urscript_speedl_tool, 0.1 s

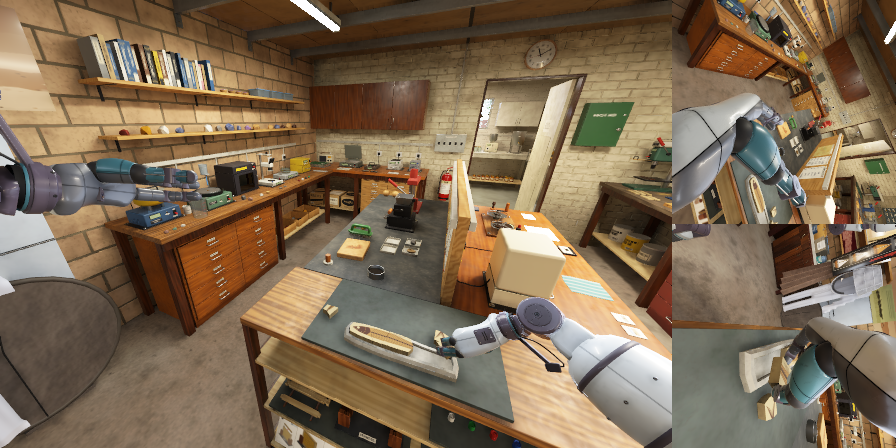R 335 610 514, -13 80 58, -97 1 -23, 26, tips 21 26 153, 23 89 154, 9 56 78. L -272 108 442, 88 14 45, 47 -35 -81, 119, tips 21 14 152, 30 -130 154, 6 -130 154. Camera 700, 0 39 92, 100 0 0

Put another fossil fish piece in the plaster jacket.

speedl(in_tool([-0.060, 0.084, 0.045, -0.80, -0.01, -1.10]), a=5) # right
rq_move(232) # right
set_thumb([0.000, 0.000, 0.000]) # right
set_index([0.000, 0.000, 0.000]) # right
set_middle([0.000, 0.000, 0.000]) # right
speedl(in_tool([0.000, 0.000, 0.000, 0.00, 0.00, 0.00]), a=5) # left
rq_move(0) # left
set_thumb([0.000, 0.000, 0.000]) # left
set_index([0.000, 0.000, 0.000]) # left
set_middle([0.000, 0.000, 0.000]) # left
